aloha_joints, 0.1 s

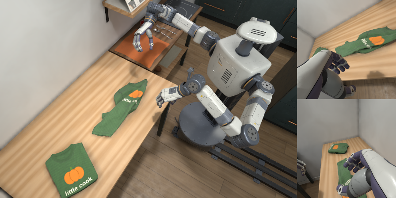R joints 100 73 -64 106 -76 62 -126, 532 -251 1152, 12 70 -70, 99 -4 12, 46, tips 15 16 125, 21 77 125, 4 77 125, -12 78 122, -28 80 109. L joints 95 30 -68 99 78 -83 33, 554 34 1029, -1 1 -100, -81 59 1, 44, tips 15 -17 124, 21 -76 125, 4 -76 125, -13 -76 122, -27 -79 109. Torso joints 560. Base. Camera 975 471 1917, -32 -46 -83, -87 48 7
[1.658, 0.524, -1.183, 1.736, 1.368, -1.451, 0.571, 0.46, 0.015, -0.017, 0.124, 0.021, -0.076, 0.125, 0.004, -0.076, 0.125, -0.013, -0.076, 0.122, -0.027, -0.079, 0.109, 1.744, 1.270, -1.123, 1.852, -1.326, 1.076, -2.207, 0.48, 0.015, 0.016, 0.125, 0.021, 0.077, 0.125, 0.004, 0.077, 0.125, -0.012, 0.078, 0.122, -0.028, 0.080, 0.109, 0.560, 0.000, 0.000, 0.000]

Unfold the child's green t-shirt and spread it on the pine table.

[1.659, 0.446, -1.219, 1.736, 1.321, -1.440, 0.658, 0.46, 0.015, -0.017, 0.124, 0.021, -0.076, 0.125, 0.004, -0.076, 0.125, -0.013, -0.076, 0.122, -0.027, -0.079, 0.109, 1.708, 1.236, -1.146, 1.796, -1.355, 1.081, -2.317, 0.48, 0.015, 0.016, 0.125, 0.021, 0.078, 0.125, 0.004, 0.077, 0.125, -0.012, 0.078, 0.122, -0.028, 0.080, 0.109, 0.561, 0.000, 0.000, 0.000]
